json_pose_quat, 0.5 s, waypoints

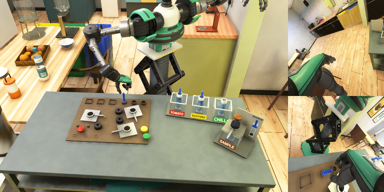R 145 -460 110, 1 0 -100, -2 100 0, 20, tips 15 22 124, 15 71 125, 7 43 74, -10 40 66, -21 39 60. L 381 399 464, 0 0 -100, -100 0 0, 96, tips 15 12 123, 21 -106 124, 4 -106 125, -13 -107 122, -28 -104 102. Base. Camera 1083 -1080 985, -59 49 -64, 65 76 -1
{"right": {"position": [0.145, -0.460, 0.110], "rotation": [0.005, -0.008, 1.000, -0.001], "gripper": 0.020, "thumb": [0.015, 0.022, 0.124], "index": [0.015, 0.071, 0.125], "middle": [0.007, 0.043, 0.074], "ring": [-0.010, 0.040, 0.066], "little": [-0.021, 0.039, 0.060]}, "left": {"position": [0.381, 0.399, 0.464], "rotation": [0.001, 0.707, -0.707, 0.000], "gripper": 0.096, "thumb": [0.015, 0.012, 0.123], "index": [0.021, -0.106, 0.124], "middle": [0.004, -0.106, 0.125], "ring": [-0.013, -0.107, 0.122], "little": [-0.028, -0.104, 0.102]}, "base": [0.000, 0.000, 0.000]}

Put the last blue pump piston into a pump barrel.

{"right": {"position": [0.145, -0.461, 0.092], "rotation": [0.001, -0.008, 1.000, -0.005], "gripper": 0.013, "thumb": [0.015, 0.026, 0.124], "index": [0.015, 0.066, 0.125], "ring": [-0.010, 0.040, 0.065]}, "left": {"position": [0.381, 0.400, 0.464]}}
